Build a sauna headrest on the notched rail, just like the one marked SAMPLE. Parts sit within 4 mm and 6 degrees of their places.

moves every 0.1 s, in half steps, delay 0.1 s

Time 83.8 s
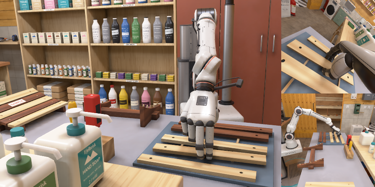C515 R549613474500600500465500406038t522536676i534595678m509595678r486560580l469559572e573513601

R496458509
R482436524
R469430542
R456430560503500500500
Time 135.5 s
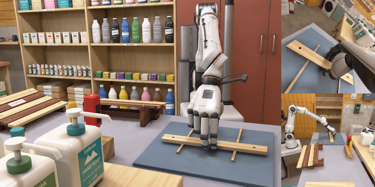C515 R557613491501600501460501408039t522536676i534595678m509596678r486557592l470556583e578507617

Rr500500496l501501496
Ri498484496m499487495r500500496l501501496
Rr500501496
Rr500501496l500501497
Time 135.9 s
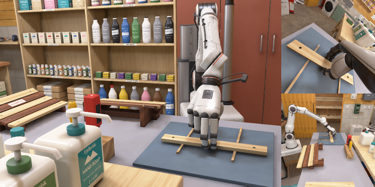C515 R557613491501600501460501408038t522536676i533595678m509596677r486557587l470557578e578507617

Rr500501496l500501497
hold
Rr499501497l500501497
R498498503
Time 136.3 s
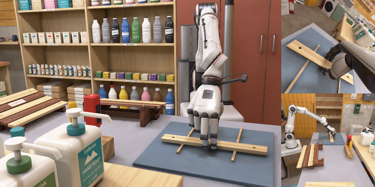C515 R557613491501600501460501408038t522536677i534595678m509596677r486558583l470558575e578507617

Rr499502498l500501498
hold
hold
R494480508r500502499
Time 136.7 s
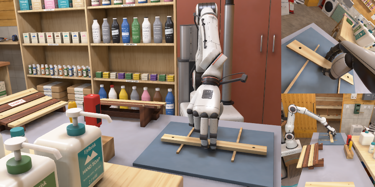C515 R557613492501600501460501408038t522536677i534595678m509596677r486560580l469559572e578506617

R484464515
R463456533499498502500
R443460550499498502500
R429462562497500500500
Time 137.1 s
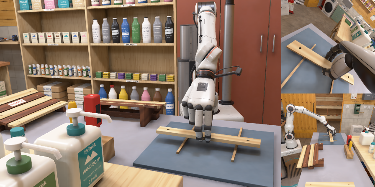C515 R548604500500600500461500408038t522536677i534595678m509596677r486561580l469559572e578505625

R425464564497500500500
R424466566496500502500
R424470566
R423474567499498502500
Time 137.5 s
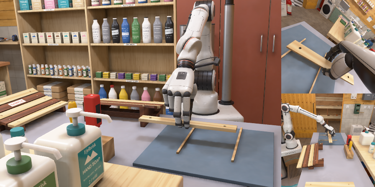C515 R531598514500600496461497408038t522536677i534595678m509596677r486561580l469559572e579503637

R424474566499498502500
R423476567498500503500
R422478569
R423480567499500502500
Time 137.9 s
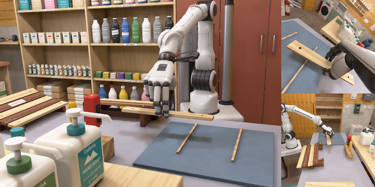C515 R515593529499600494462494408038t522536677i534595678m509596677r486561580l469559572e583503644

R420480568499498502500
R422482569499498502500
R422484569500500503500
R421488571499500504500
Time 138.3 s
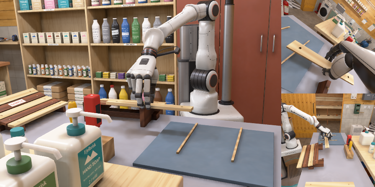C515 R497589544497600491463491408038t522536677i534595678m509596677r486561580l469559572e585503644

R420490568
R423490567499498502500
R423490567499498502500
R427494565499500502500
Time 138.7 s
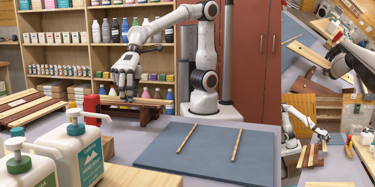C515 R482587557497599488465488407038t522536677i534595678m509596677r486561580l469559572e581503641

R435496559499500502500
R450496545
R466498530
R485498514
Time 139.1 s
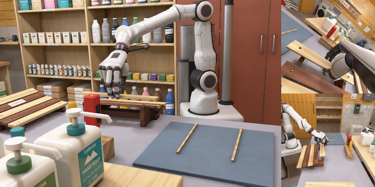C515 R471586566496599487465486407038t522536677i534595678m509596677r486561580l469559572e575503639

hold
R500498500
hold
hold
hold
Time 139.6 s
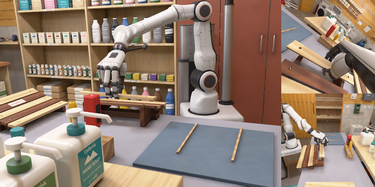C515 R470586567496599488465487407038t522536677i534595678m509596677r486561580l469559572e574503639

R503498500
R504500498
hold
hold
hold
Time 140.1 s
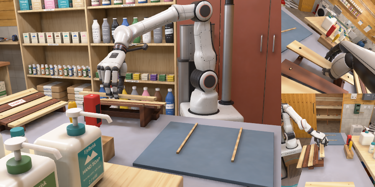C515 R470586567496599488465487407038t522536677i534595678m509596677r486561580l469559572e575503639

R492510514498500499500
R484522525497498498500
R484528525
R490528517500500497500
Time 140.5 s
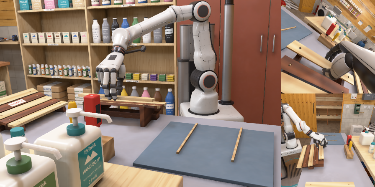C515 R467591571497599486465486407038t522536677i534595678m509596677r486561580l469559572e571504638

R496520509m500488496
R499512504
R502506504
R503504502
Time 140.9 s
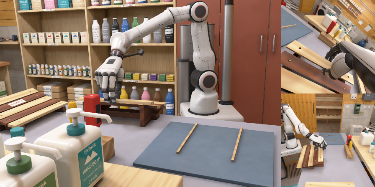C515 R467594572498599486465486407038t522536677i534595678m509596677r486561580l469559572e570504638

R503502500
R501504498
R500504497
hold
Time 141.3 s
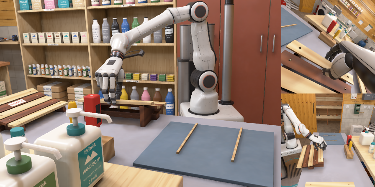C515 R467595572498599486465486407038t522536677i534595678m509596677r486561580l469559572e569504638

R501502498
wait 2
Rt502522494i498488496m499491497
Rt501507498i499496499m500497499
Rt500499500i500501500m500501500
Rt500499500i500501500m500501500
Rt500499500i500502500m500502500
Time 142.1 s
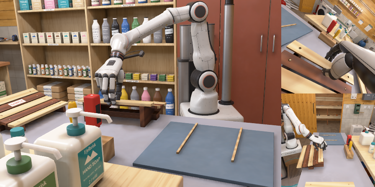C515 R467595572498599486465486407041t521534677i533597678m509597678r486561580l469559572e569504638

Rt500498500i500502500m500502500
Ri500503500m500502500r500500501l500500501
Rt500499500r500500504l500499502
Rr500498505l501497508
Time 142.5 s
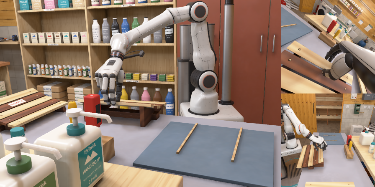C515 R467595572498599486465486407046t521532677i533600678m509600678r486561580l469559573e569504638

Rr500497509l501498505
Rr500499506l502497505
Rr500501505l501498504
Rr500500503
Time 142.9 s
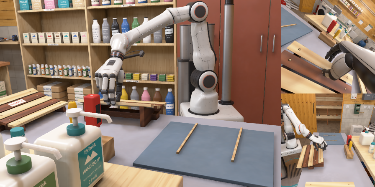C515 R467595572498599486465486407046t521533676i533600678m509600678r486559590l470554581e569504638

R502496501t500497500i500502500m500503500l500500502
R502480504t500493500i500507500m500507500r500499502l500501502
R503458510
R509436519m500504500r500499502
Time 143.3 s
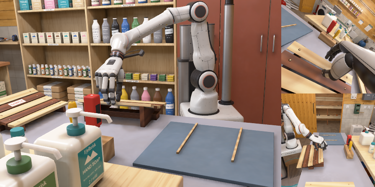C515 R467590573498599486465486407058t521527676i533606678m509606678r486558593l469555584e571504638

R513422527l501500501
R516416532
R518422533
R514436528
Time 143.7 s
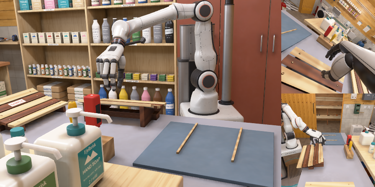C515 R470573579497599486465486407060t521526676i533607678m509607678r486557594l470555585e579503641

R510456520
R506478509
hold
hold
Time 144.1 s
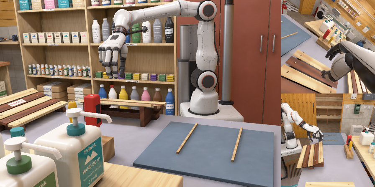C515 R471567582498599486465486407060t521526676i533607678m509607678r486557594l470555585e581503641

hold
hold
hold
hold
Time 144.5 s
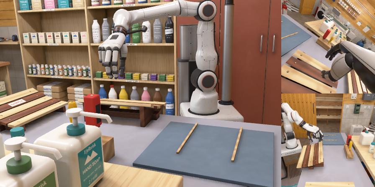C515 R471568582498599486465486407060t521526676i533607678m509607678r486557594l470555585e581503641

hold
hold
hold
hold
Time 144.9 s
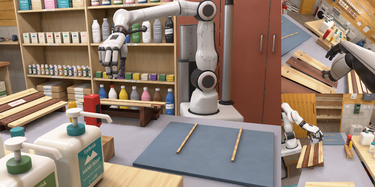C515 R471568582498599486465486407060t521526676i533607678m509607678r486557594l470555585e581503641

hold
hold
hold
hold
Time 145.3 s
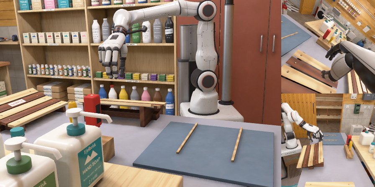C515 R471568582498599486465486407060t521526676i533607678m509607678r486557594l470555585e581503641

done
